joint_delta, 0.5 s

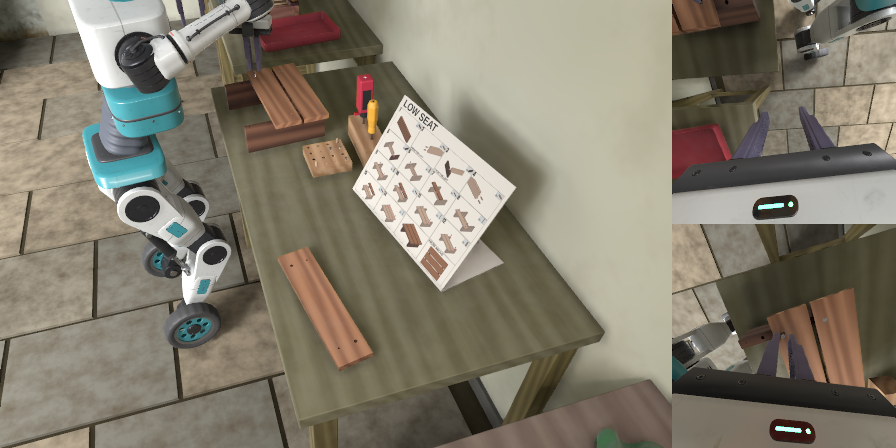R joints 109 -6 -108 79 -67 75 21, 416 91 138, 0 0 -100, 85 -53 0, 16. L joints 143 84 -122 132 -72 102 -47, 296 341 217, 0 0 -100, -100 9 0, 56. Torso joints 332. Base. Camera -66 -1475 998, 32 64 -70, 90 -44 0

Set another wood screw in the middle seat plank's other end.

R534669471633488486511500 L500501500500499500500500 B500500500
